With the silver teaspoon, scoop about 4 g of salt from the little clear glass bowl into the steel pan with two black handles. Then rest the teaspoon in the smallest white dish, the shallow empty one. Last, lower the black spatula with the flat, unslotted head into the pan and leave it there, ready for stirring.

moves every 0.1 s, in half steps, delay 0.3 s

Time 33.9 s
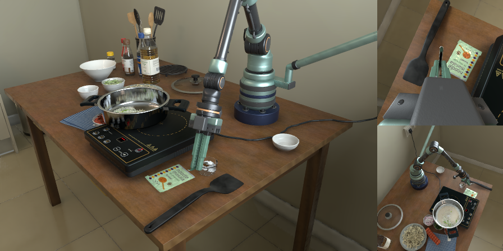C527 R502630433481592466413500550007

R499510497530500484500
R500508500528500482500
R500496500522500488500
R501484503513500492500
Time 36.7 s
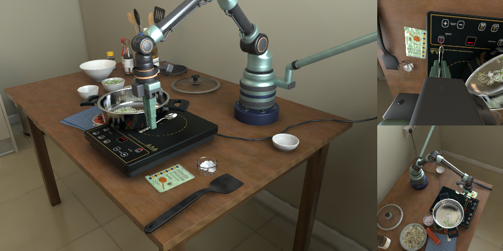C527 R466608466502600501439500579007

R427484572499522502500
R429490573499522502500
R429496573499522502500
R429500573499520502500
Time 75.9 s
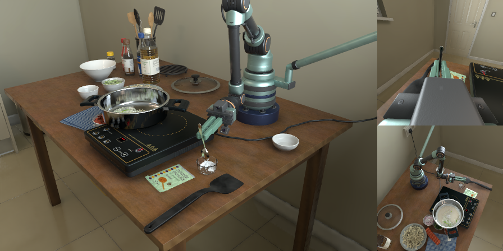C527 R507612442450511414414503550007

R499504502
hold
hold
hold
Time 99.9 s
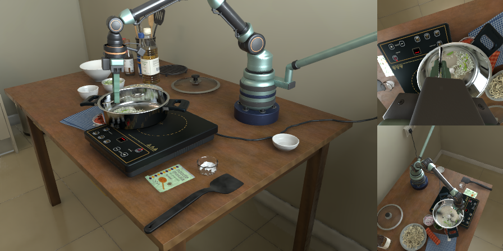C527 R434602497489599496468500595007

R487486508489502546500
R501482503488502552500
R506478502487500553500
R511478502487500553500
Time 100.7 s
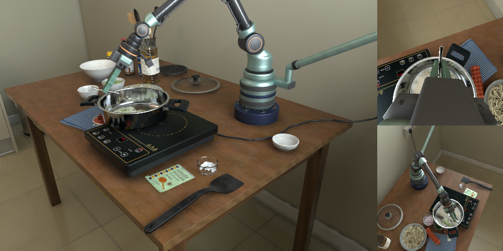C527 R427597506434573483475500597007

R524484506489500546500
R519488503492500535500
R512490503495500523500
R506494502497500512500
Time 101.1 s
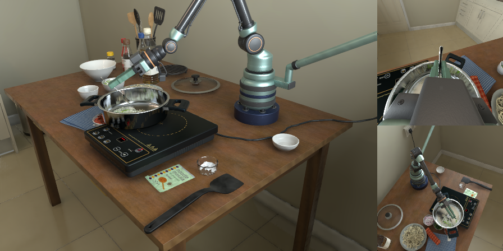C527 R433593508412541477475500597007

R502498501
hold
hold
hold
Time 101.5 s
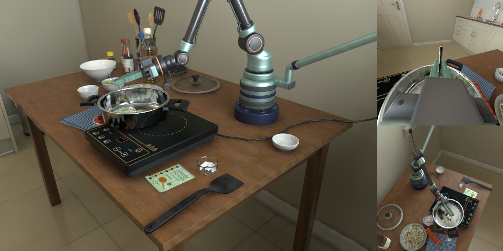C527 R435591508407526476475500597007

hold
hold
hold
hold
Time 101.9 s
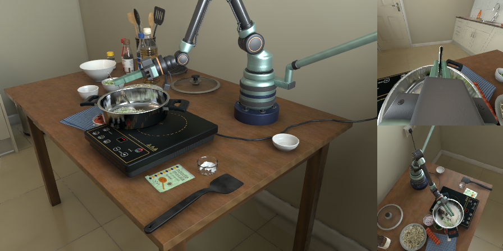C527 R435591508407526476475500597007

hold
hold
hold
hold
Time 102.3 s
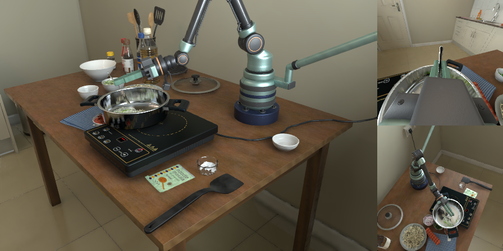C527 R435591508407526476475500597007

hold
hold
R507492485501496503500
R518484469500492504500
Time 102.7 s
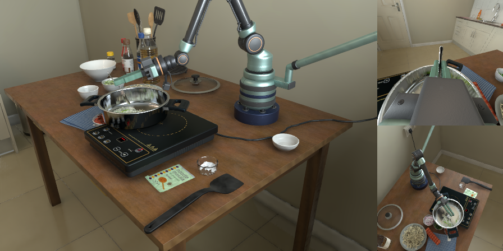C527 R435591508407526476475500597007

R533472445500486504500
R547464423500480504500
R558464407498476506500
R566470395497472508500
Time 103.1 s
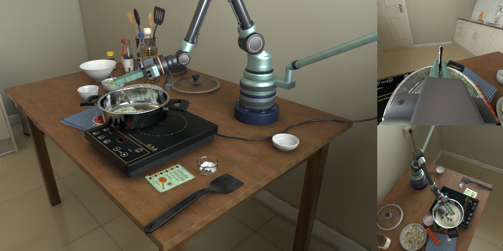C527 R438589504407524472471500596007

R572484389496470509500
R577500385495468508500
R581516390495468508500
R585532398495470508500
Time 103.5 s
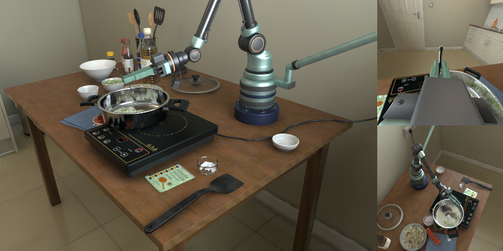C527 R451582484413519456455499589007

R593542405493470507500
R596548414492470505500
R602552423496470502500
R608552432497470501500
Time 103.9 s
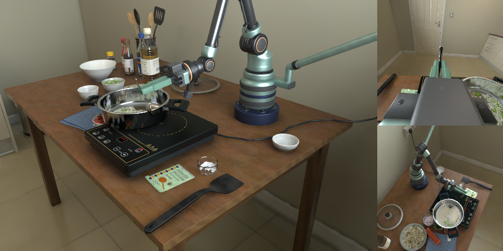C527 R468586462424512437436499577007

R611552443497470501500
R610552452500472500500
R589556465501476498500
R562560478501484498500
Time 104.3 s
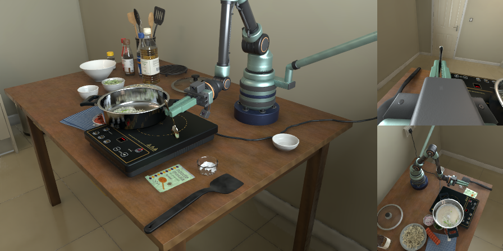C527 R490597447439508421421500562007

R531560485
R507554490
R499540494
R499526497
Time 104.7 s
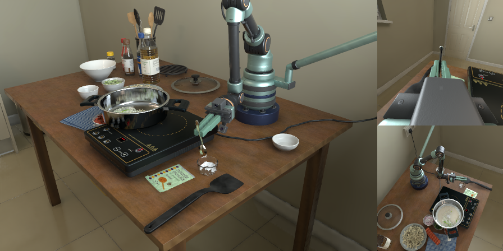C527 R507609441451509413413500549007

R500512500
hold
hold
hold
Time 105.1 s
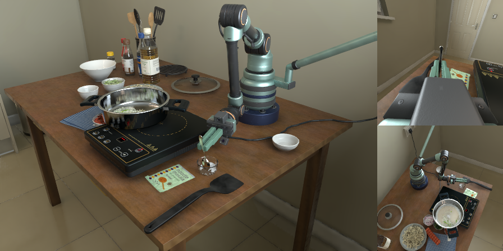C527 R507617440451509413413500549007

R503500507
R507500514
R510500518
R511500519
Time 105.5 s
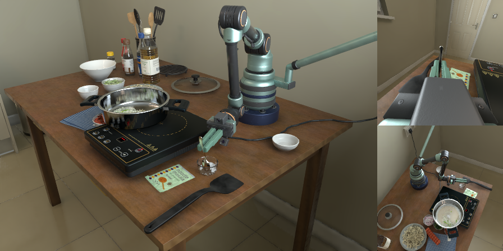C527 R507617440451509413413500549007

R511500519
R511500517
R505502508507500497500
R499506497514500493500
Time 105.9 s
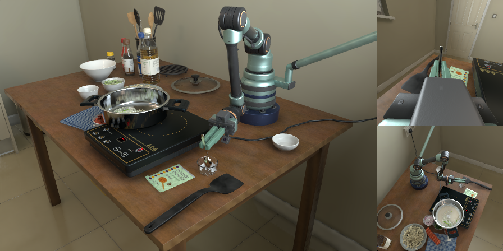C527 R509617444451509413413500549007

R493508488520500487500
R489512483524500485500
R490514482526500486500
R490514482526500486500
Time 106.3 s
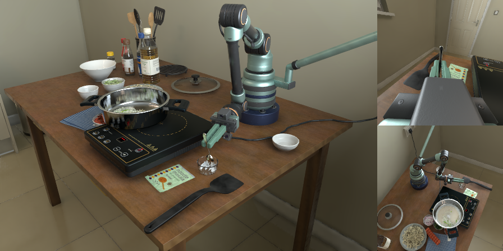C527 R509617445452517414413500549007

R490514482527500484500
R489516483527500484500
R491518485530500484500
R491518485530500484500
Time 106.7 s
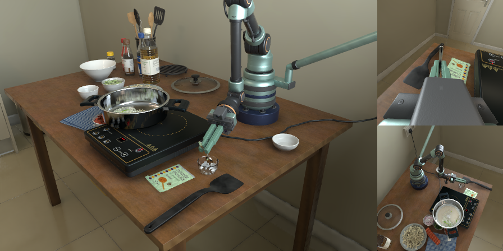C527 R507620441455539420413500549007

R493518486530500484500
R493520488531500482500
R494520491531500482500
R495520492531500482500
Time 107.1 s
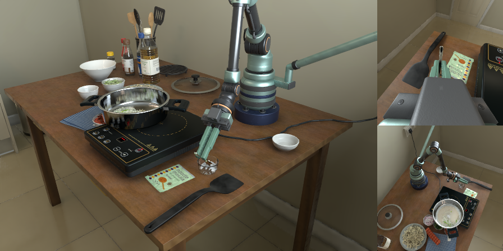C527 R505624437461560431413500549007

R497518493531500482500
R498518496531500482500
R499518497531500482500
R498516499531500482500
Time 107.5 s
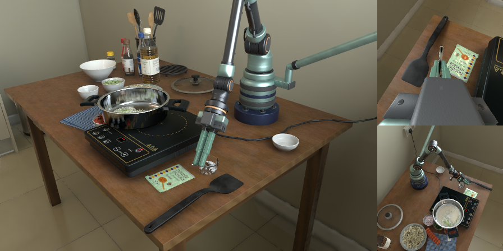C527 R504628435470580447413500549007

R500514500531500482500
R500512500531500482500
R502510501530500484500
R501506503527500484500
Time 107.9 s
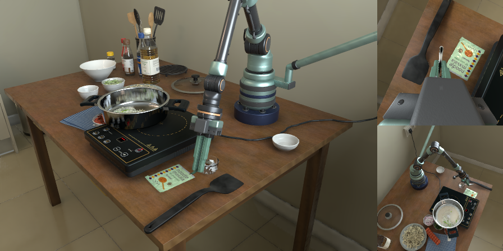C527 R503632434482593468413500549007

R500494500519500489500
R498482496512500493500
R499486497
R500496500
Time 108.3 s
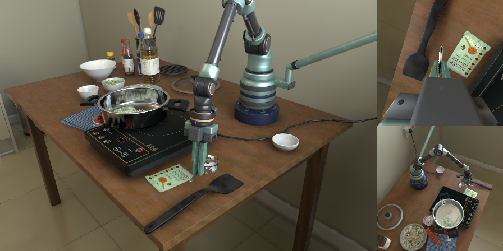C527 R503633434494599489413500549007

hold
hold
hold
hold
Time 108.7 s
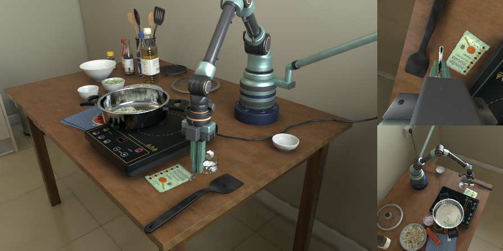C527 R503631434496600492413500549007

hold
R490492508500502500500
R480484520500506500500
R466476535500510500500
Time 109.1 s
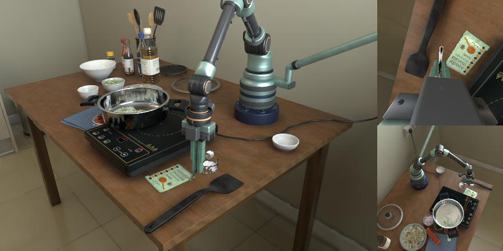C527 R503631434496600492413500549007

R451468547500516500500
R442460556500520500500
R436456561500522500500
R433456564500522500500
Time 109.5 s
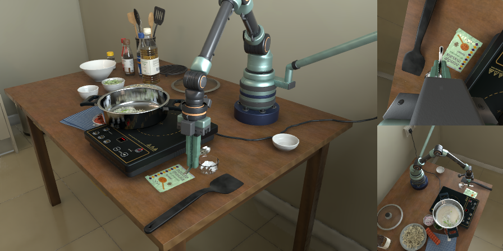C527 R497627439495600492416500554007

R431456565500522500500
R431458565500522500500
R430458567500522500500
R429460569499522502500
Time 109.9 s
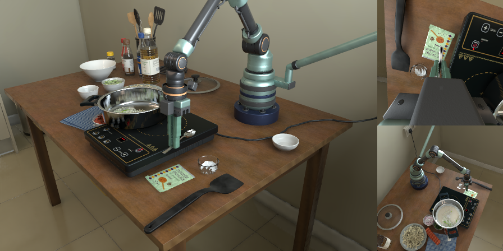C527 R483617452493600493426500567007

R430464567499522502500
R428470570500522500500
R428474570499522502500
R428478575499524502500
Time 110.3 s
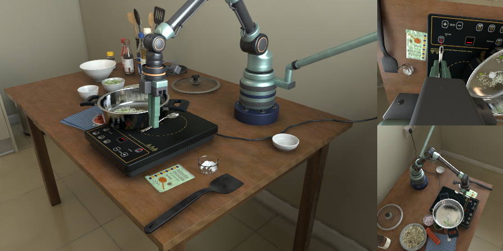C527 R468608467491599493439500579007

R428484575499522502500
R428490575499522502500
R427496576499522502500
R428502575499520502500
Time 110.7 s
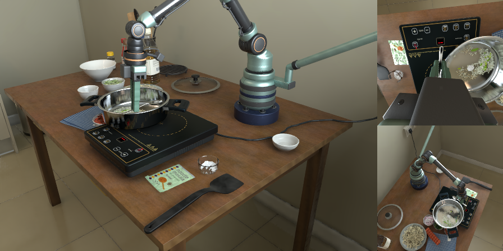C527 R452603482490599495453500588007

R429504573500520504500
R442502560496516514500
R456498545494510524500
R474492526490506537500
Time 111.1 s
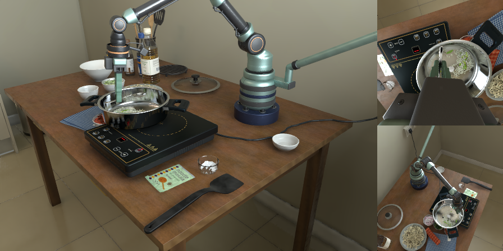C527 R436602498488599496468500595007

R490486508487502549500
R501480503487500556500
R508478503487500556500
R512478503487500553500
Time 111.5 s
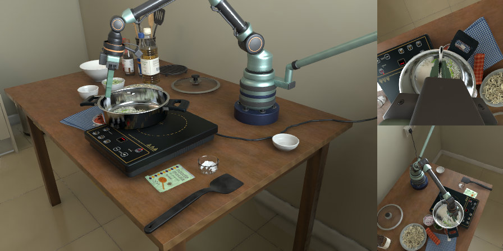C527 R428601506466594491475500597007

R515476503487500553500
R519478503486500555500
R526480505487500553500
R527482506487500549500
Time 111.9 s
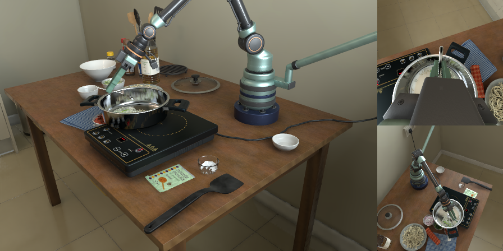C527 R430596507431570482475500597007

R523484505490500541500
R517488504494500532500
R511492502496500521500
R504496500498500511500
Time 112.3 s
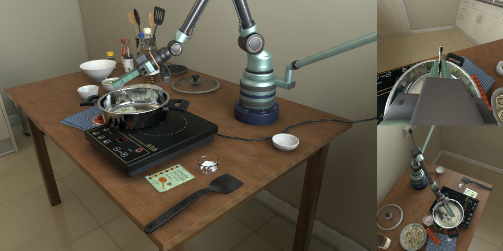C527 R435593508410538477475500597007

R500498500
hold
hold
hold
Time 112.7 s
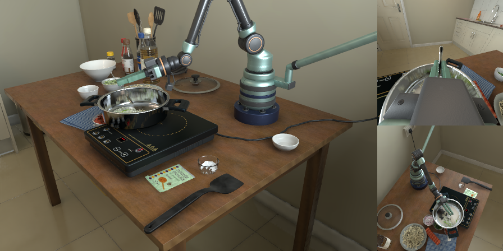C527 R437591509406524476475500597007

hold
hold
hold
hold
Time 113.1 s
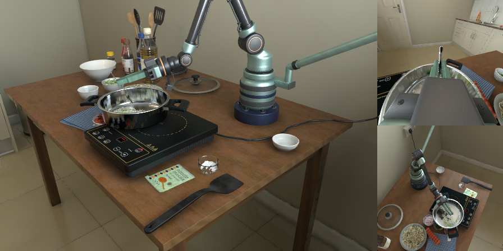C527 R437591509406525476475500597007

hold
hold
hold
hold
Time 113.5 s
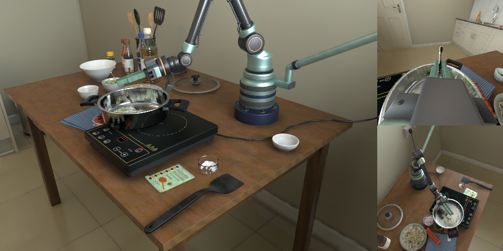C527 R437591509406525476475500597007

hold
hold
R512496493503498495500
R528494482509494489500
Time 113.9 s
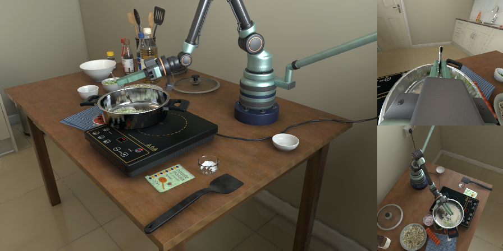C527 R437591509406525476475500597007

R550490471516486482500
R569488456524480475500
R590488442531472467500
R606494433537464462500
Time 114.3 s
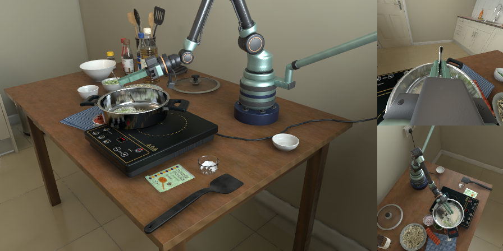C527 R442590506409531474472496596007

R613506428538458463500
R617516426536456466500
R615530429532454469500
R614542431531454470500
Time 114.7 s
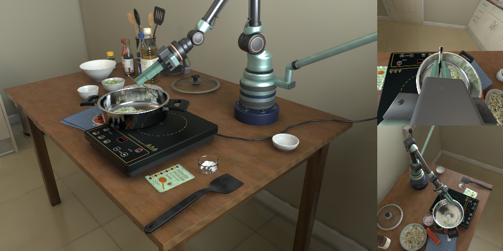C527 R462588495427559466448484584007

R613554433530454472500
R609562435530454476500
R605566437527454480500
R606572440526456481500
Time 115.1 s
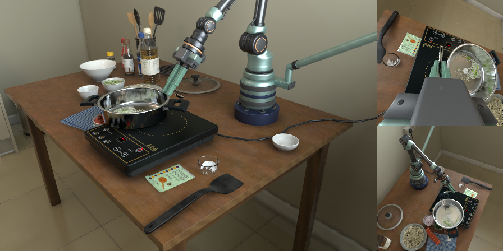C527 R487596481455582465420480557007

R602576442525456483500
R598580444524456485500
R592586450523460486500
R583590456521464490500
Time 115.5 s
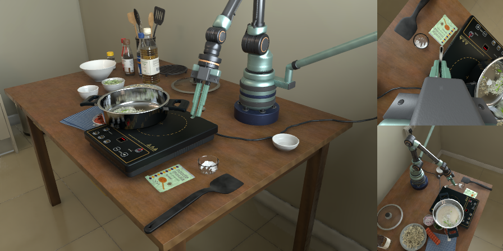C527 R508611470479594472404485523007

R564584468517472492500
R543572478510482495500
R526554486506490499500
R512536493
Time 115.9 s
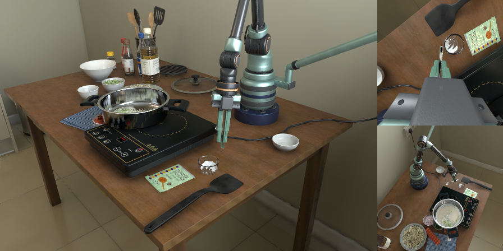C527 R526629460493599485401492492007

R504524498
R500520500500500500500
R500512500
hold
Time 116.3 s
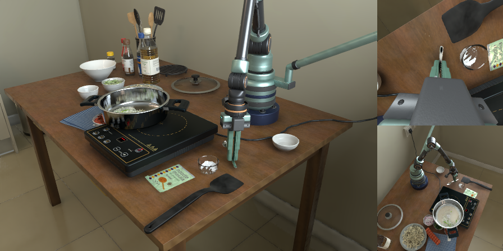C527 R531639458496599489401494486007

hold
R500508500500500500514
hold
hold
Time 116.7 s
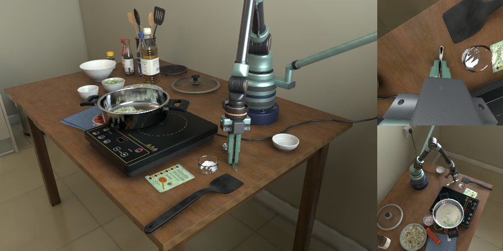C527 R531640458496599489401494486007

hold
hold
hold
hold
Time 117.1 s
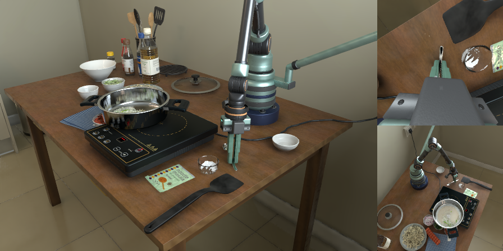C527 R531640458496599489401494485007

hold
hold
hold
R505492503
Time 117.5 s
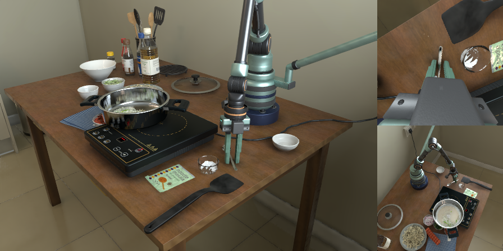C527 R530640458496599489401494485019

R506472506500504500517
R500454507499522497500
R495446508500544496529
R487456506500566493500
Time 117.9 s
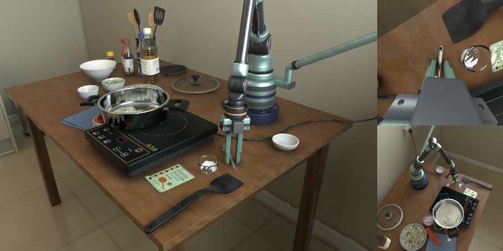C527 R531638458496599489401494486021

R479468499501584491513
R472478491502592489500
R468484487501592491515
R467488481503592492500
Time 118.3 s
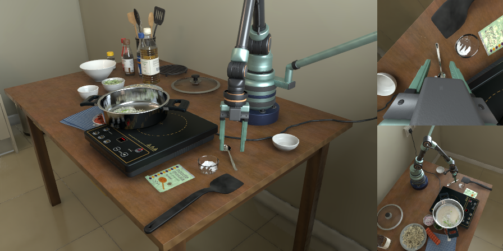C527 R529628460496599491403498525062

R465490477503592492500
R463492476502592494500
R465494477500590496500
R466500478502590497500
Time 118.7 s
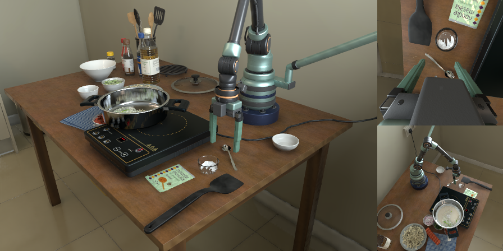C527 R522625456498600495442503582078

R469506482503584495500
R475510486504564498500
R484512492504544498500
R493508496501520498500
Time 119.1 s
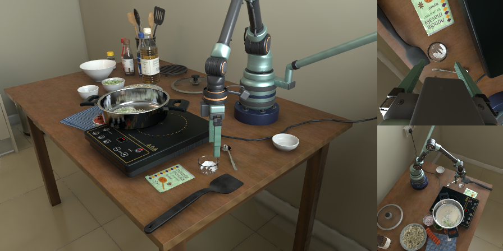C527 R514624451499600498506502600078

R498502499500506500500
hold
hold
hold
